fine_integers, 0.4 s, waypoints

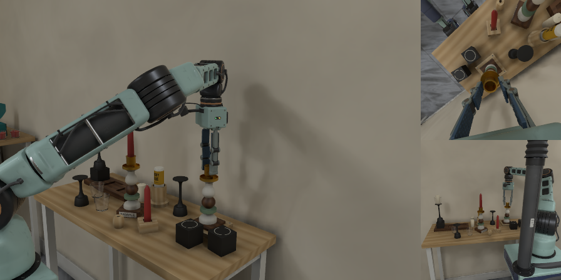R 618 -12 204, 0 -1 -100, 38 93 -1, 43. Base. Camera -158 -708 517, 73 65 -22, 67 -74 3
61763,-1167,20439,-6063,-30805,168,4281,0,0,0

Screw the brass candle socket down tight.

61699,-1179,20450,-6164,-30795,175,281,-40,-16,-3
